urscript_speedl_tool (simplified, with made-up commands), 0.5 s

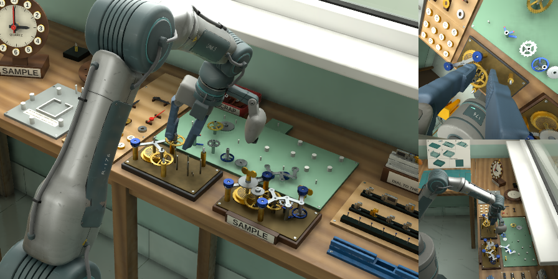R -10 873 1269, -32 94 9, 91 33 -24, 25. Base. Camera 934, 3 56 83, 100 -5 0

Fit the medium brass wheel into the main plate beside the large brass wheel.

speedl(in_tool([0.000, 0.007, 0.015, 0.00, 0.00, 0.00]), a=5)
rq_move(207)
set_base([0.000, 0.000, 0.000])
